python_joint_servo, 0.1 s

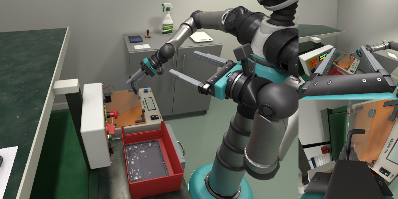R joints 27 78 -54 122 -163 42 -19, 454 -291 197, 79 5 -62, -62 1 -79, 12. L joints 26 16 26 137 -87 92 3, 346 103 489, 45 -89 -7, -85 -45 27, 80. Torso joints 305. Camera 540 563 745, -16 -78 -60, -98 21 0
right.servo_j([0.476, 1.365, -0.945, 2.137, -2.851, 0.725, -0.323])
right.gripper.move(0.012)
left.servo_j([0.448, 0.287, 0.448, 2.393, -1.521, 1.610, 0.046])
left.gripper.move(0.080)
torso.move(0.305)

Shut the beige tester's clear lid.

right.servo_j([0.168, 1.290, -0.612, 2.147, -2.841, 0.748, -0.445])
right.gripper.move(0.007)
left.servo_j([0.451, 0.290, 0.452, 2.391, -1.516, 1.612, 0.048])
torso.move(0.303)
